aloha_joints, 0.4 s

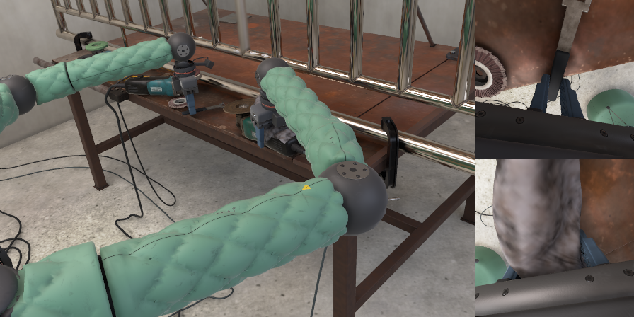R joints 87 21 -85 82 86 -79 -12, 901 66 36, 12 22 -97, 95 -30 5, 64. L joints 82 51 -77 81 84 -95 2, 901 427 28, 0 0 -100, -46 -89 0, 18. Torso joints 438. Camera 81 -756 678, 55 66 -51, 72 -68 -11
[1.427, 0.883, -1.343, 1.413, 1.458, -1.664, 0.036, 0.16, 1.513, 0.360, -1.481, 1.425, 1.501, -1.373, -0.211, 0.58, 0.438]

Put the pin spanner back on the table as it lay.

[1.430, 0.867, -1.343, 1.367, 1.448, -1.661, -0.301, 0.00, 1.515, 0.361, -1.481, 1.428, 1.497, -1.372, -0.206, 0.49, 0.439]
